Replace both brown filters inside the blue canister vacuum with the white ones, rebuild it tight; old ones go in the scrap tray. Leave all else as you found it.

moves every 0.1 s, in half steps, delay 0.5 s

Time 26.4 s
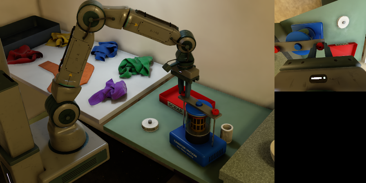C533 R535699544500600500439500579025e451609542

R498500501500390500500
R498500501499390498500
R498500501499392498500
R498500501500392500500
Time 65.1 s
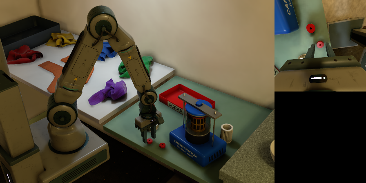C533 R497751540500600500421500439037e459613534

R540402490500564500500
R545404489500564500500
R551408488498564501500
R557412486498564501500
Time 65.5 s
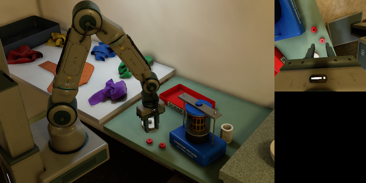C533 R500738539500600500413500451037e446607532

R564418487500566500500
R572426484500566500500
R581438484500564500500
R590454483500562500500
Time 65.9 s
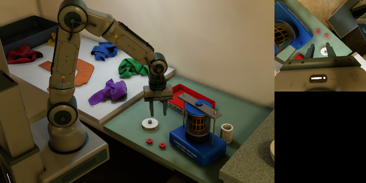C533 R509714536500600501400500500040e437604530

R592476482500554500500
R588496484499544498500
R568514489499526498500
R544522495500512500500
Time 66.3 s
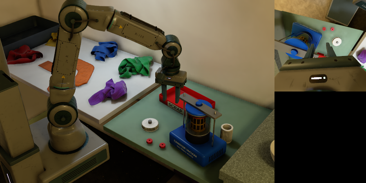C533 R520698533500600500408500540040e440604531

R520524498
R506524499
R498516501
hold
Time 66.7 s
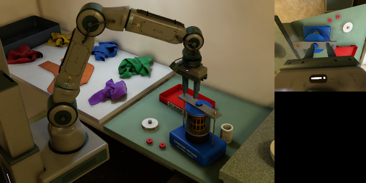C533 R541690529500600500435500576040e454610533

hold
hold
R497514502
R497524502
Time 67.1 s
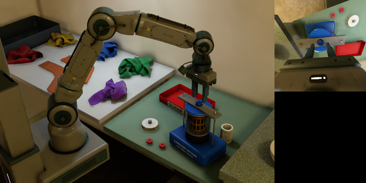C533 R548694528499600500439499579040e461614534

R498528504
R499522503
hold
hold
hold
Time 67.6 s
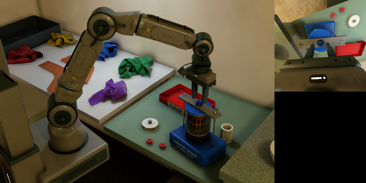C533 R547696528500600500439500579040e461614534

R497502502499500498476
hold
hold
hold
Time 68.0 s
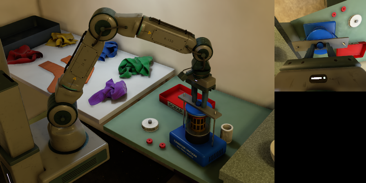C533 R547700528500600500439500579040e462614534

hold
hold
R498490501
R498478501
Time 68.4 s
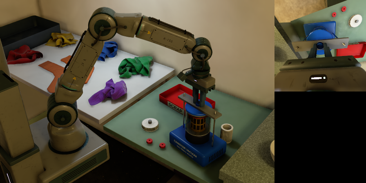C533 R547700528500600500439500579023e462614534

R498464501
R496456505
R492450521
R485446542500498500500
R473454570500492500500
R462468591500488500500
R453492603500484500500
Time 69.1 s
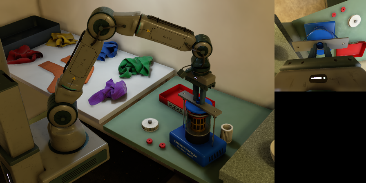C533 R547696528500600500439500579023e461613534

R449510606500484500500
R447530602501482502500
R448544595500482500500
R448558588500482500500
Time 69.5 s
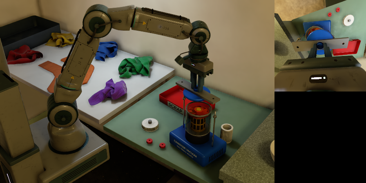C533 R546687533500600500438500579023e456611535

R447566582500482500500
R448574576500482500500
R449580571500482500500
R451586565500482500500
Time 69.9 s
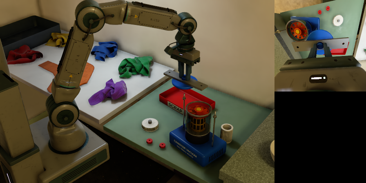C533 R535687556500600500429500570023e449609539

R453588561500482500500
R454592556500482500500
R456596550501482502500
R458600546501484502500
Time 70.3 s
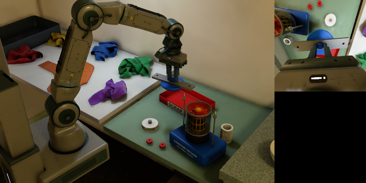C533 R526698571500600500421500562023e447608544

R459600541500484500500
R463596536502488499500
R470588528502492499500
R482568516
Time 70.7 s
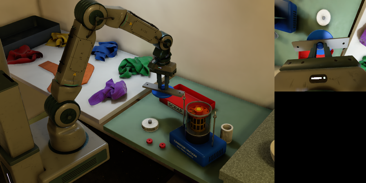C533 R515718586500600499413501549023e450611550

R490548506
R497522502
R498508501
hold
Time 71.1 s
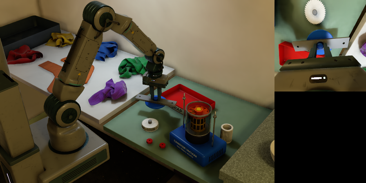C533 R507738594500600500408500540023e456617559

hold
R498502501
R498508501
R498512501
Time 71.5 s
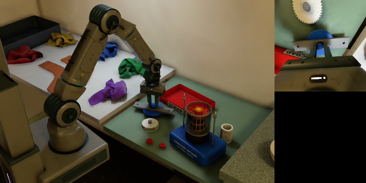C533 R504749596500600500408500538023e460621563

R501512502
R501510502
R498500501
hold
hold
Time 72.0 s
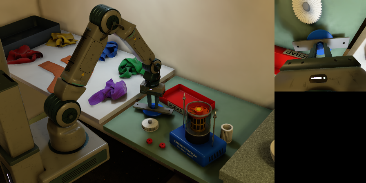C533 R504749596500600500408500538023e460622564

hold
hold
hold
R498502501500500500516
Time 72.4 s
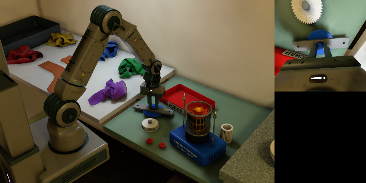C533 R504751596500600500408500538023e461622564

hold
hold
hold
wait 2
R499496503
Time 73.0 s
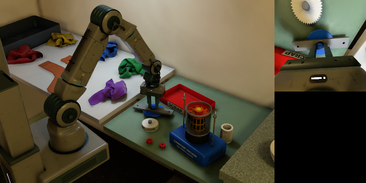C533 R504750596500600500408500538039e461622564

R499490503
R498482501
R502476499
R510460489
R523444479
R535430462
R549424449497500499508
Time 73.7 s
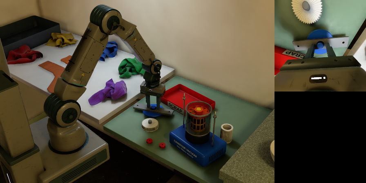C533 R504749596500600501408500538039e460622563

R557424440
R559426436
R561430430500500500500
R559432427500502500500
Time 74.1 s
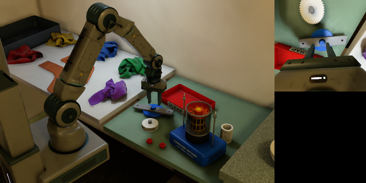C533 R507741594500600501408500538039e457618559

R558436425500514500500
R557438424500530500500
R557442421500548500500
R557444416498558501500
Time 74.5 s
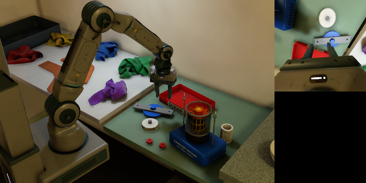C533 R518725582500600500408500538047e455613550

R555450413498564501500
R552456408500566500500
R543466401499566498500
R536478401499562498500
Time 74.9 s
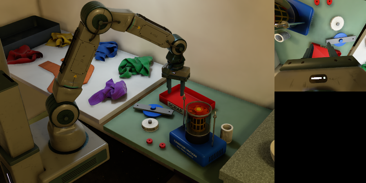C533 R528713568500600500410500544047e455611543

R524500413500548500500
R512518432500532500500
R502530461
R497530488
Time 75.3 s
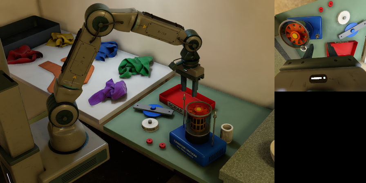C533 R542700548500600500441500580047e458612539

R497520502500500500500
R499508503
hold
hold
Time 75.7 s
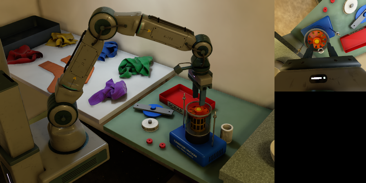C533 R548699530500600500472500596047e462614535

R497514502
R495524503
R495528503
R498522504
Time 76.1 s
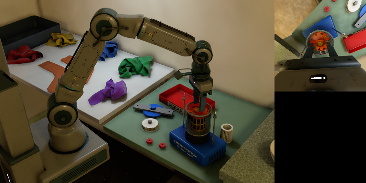C533 R547703528500600500474500597047e463615535

R499512503
hold
hold
R498502501500500500480
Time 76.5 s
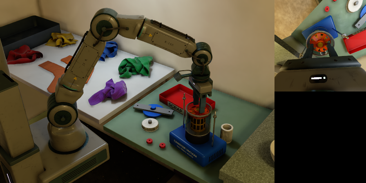C533 R547705528500600500474500597047e464615535

hold
hold
R498500501
hold
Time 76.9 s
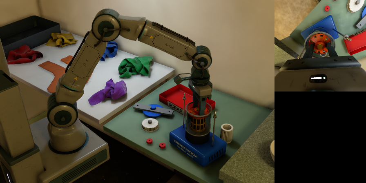C533 R547708528500600500474500597047e464616535

hold
R498490501
R497478502
R497466502
R495458503
R484450508
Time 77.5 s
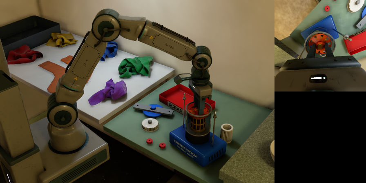C533 R547708528500600500474500597030e464616535

R467444515
R441448531
R421460543
R409482555
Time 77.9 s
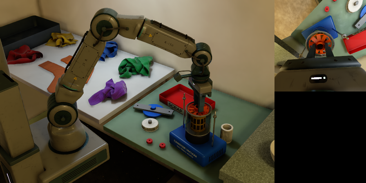C533 R547705528500600500474500597030e463615535

R408500560
R411520566
R414532566
R418544566
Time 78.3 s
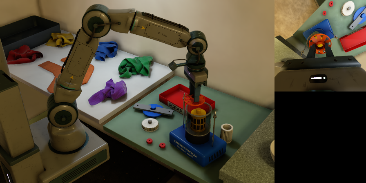C533 R541693531500600500474500597030e455610534

R424550564500500500500
R428558562
R430562561
R432568562
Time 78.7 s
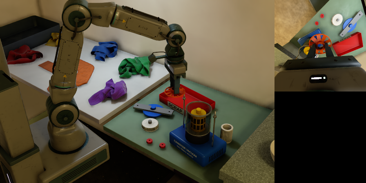C533 R523692543500600500474500597030e439604534

R437570562
R439576558
R443580556
R446584554
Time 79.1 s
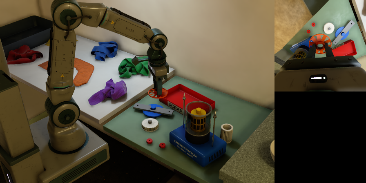C533 R509700554500600500474500597030e431602534

R451586553
R455590549
R459594544
R467592534
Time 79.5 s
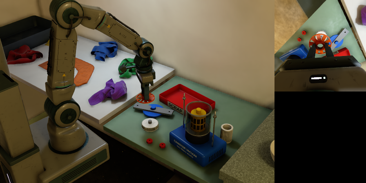C533 R494716568500600500474500597030e431603537

R478584525
R488564514
R494542506
R497522502
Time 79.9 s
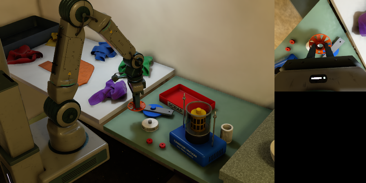C533 R484734578500600500474500597030e438606547

hold
hold
hold
R498504501
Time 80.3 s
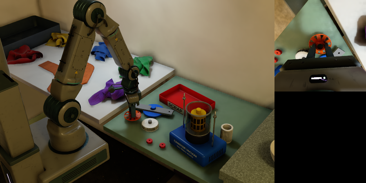C533 R479751583500600499474500597030e447613559

R498508501
R498512501
R499512503
R499510503
R498502501
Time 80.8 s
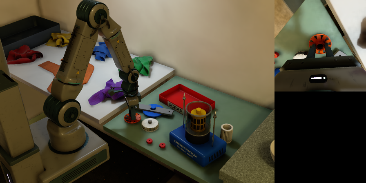C533 R478753583500600500474500597030e449615561

hold
hold
hold
R499502503
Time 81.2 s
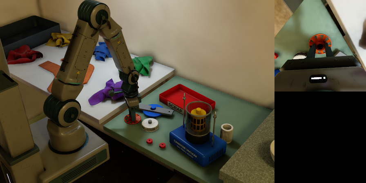C533 R478755583500600500474500597030e450615562

hold
R499502503500500500516
hold
hold
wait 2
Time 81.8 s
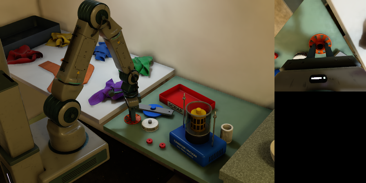C533 R478755583500600500474500597030e450615562

hold
R498496501
R498488501
R498482501
R500476500
R508460490500498500500
R519446477
